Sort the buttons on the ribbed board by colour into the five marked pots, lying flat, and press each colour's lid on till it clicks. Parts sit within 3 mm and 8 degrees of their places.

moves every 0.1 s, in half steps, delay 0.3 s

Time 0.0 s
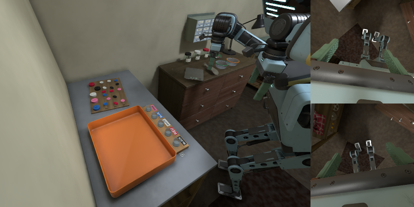C541 R586595449500600499533500595110e630559510 L599579363500600499534501594110e609532288

hold
B502499503
B505497510
B511493519
B517490529
B523487538
B528484547
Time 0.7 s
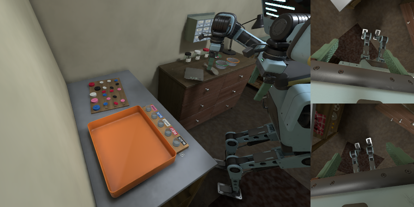C541 R583595447500600500530500595110e625559510 L598579363500600500531501595110e611532288

B532481555
B537479562
B540478567
B543477573
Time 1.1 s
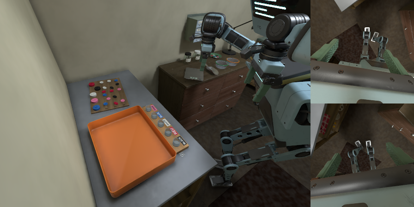C541 R567595443500600500517500599110e600559511 L594579361500600499518501598110e617532288

B546476577
B548475580
B549474581
B548474581
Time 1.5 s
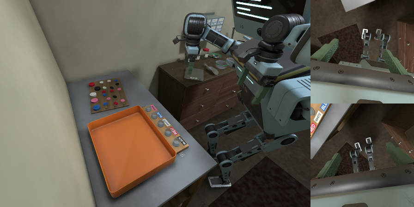C541 R544595432501600500495500600110e562559505 L588579357500600499496501600110e626532291

B547475580
B547475579
B545476575
B542478570
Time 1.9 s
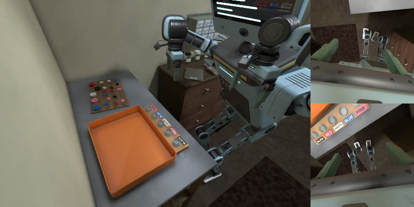C541 R522595413501600500471500596110e522559489 L582579352500600499472501596110e636532297

B538479564
B534481558
B530483551
B525486543
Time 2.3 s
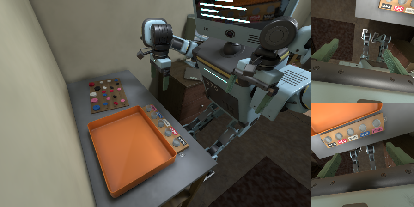C541 R505595390501600500450500586110e490559466 L578579345500600500450501587110e642532303

B519489534
B514492524
B509494515
hold
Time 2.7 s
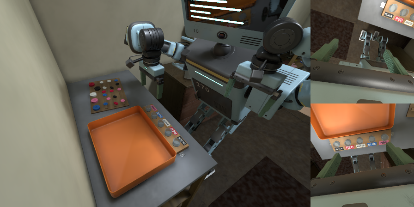C541 R499595378501600500440500580110e473559449 L577579341501600500441501581110e646532308

hold
hold
hold
hold
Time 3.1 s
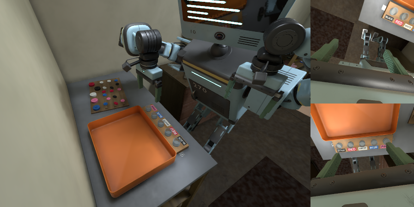C541 R498595375501600500438500578110e470559445 L577579340501600499439501579110e647532309

R498500501500502500500
R495500505500508500500 L499500496
R489502510500516500500 L500500492
R479504519500526500500 L498502485
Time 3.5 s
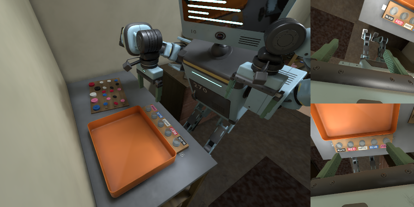C541 R498595375501600500438500579110e470559446 L577579340500600499439501579110e647532309

R468506529500534500500 L493504478
R457508539500538500500 L491506469
R447510547500538500500 L489506460
R442512552500538500500 L489506452
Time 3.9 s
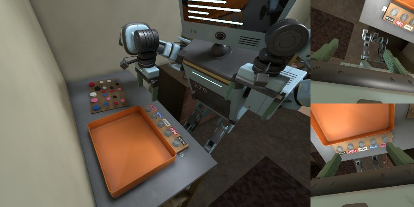C541 R494596379501600500454500589110e469560451 L576580337500600500439501579110e647533308

R441512554500540500500e492508564 L489508446
R442512552500538500500e497504563 L487508443
R442510552500538500500 L487508443
R441510554500538500500 L487508443
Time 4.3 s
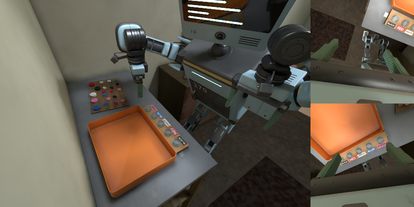C541 R482598390501600500481500598110e466562464 L574581327500600500439500579110e647537304

R441510554502538500500 L485508443
R441512554502538500500 L485508443
R442512552500538500500 L488508441
R441512554500538500500 L487508443
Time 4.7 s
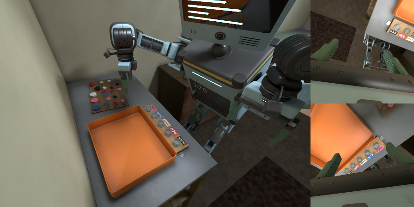C541 R469600401501600500510500600110e466565477 L571583315500600500439500579110e646540302

R441510554500538500500e509508548 L487508445
R441510554500538500500 L488506448
R442510552500538502500 L490506450
R444512550501538502500 L491506454
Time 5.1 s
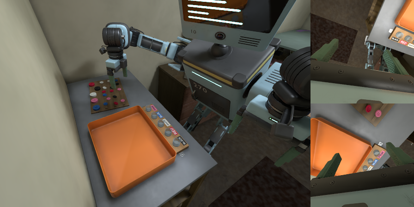C541 R456603413501600500538500593110e467568487 L568584303500600500439500579110e644543300

R447510547502538500500 L491506461
R455508540500538500500 L492504467
R461508534500538500500 L492504473498500500500
R469506527500538500500 L495504478
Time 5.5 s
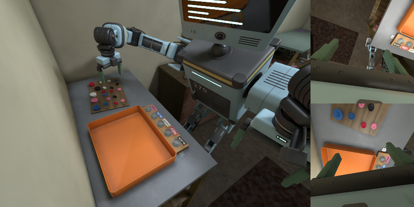C541 R443605424500600500566500575110e469571494 L566586292500600500439500579110e641544298

R476504523500536500500 L496502483
R484502515500530502500 L497502487
R490502508501522502500
L499500498
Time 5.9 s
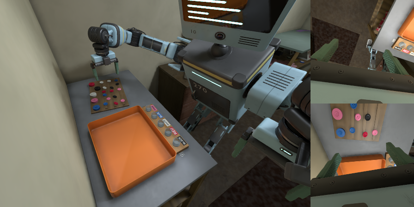C541 R436606430500600500584500555110e470572497 L564586288501600499439501579110e640544298

R500500500500502500500
L500500500
hold
R500502500500500500460
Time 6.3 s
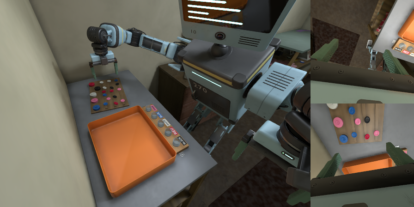C541 R435607431500600500587500549110e470572498 L564586287500600499439501579110e639544298

R496512499500500500460
R491526496500500500460e499502498
R483550492500500500460e497506495
R479574486500500500463
R475592486
